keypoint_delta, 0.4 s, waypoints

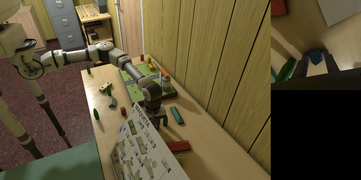R 37 672 545, 0 100 0, -98 0 -19, 37. Base. Camera 686, -5 62 78, 100 8 0

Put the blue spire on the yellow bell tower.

R500495502464501493537500507 B500500500
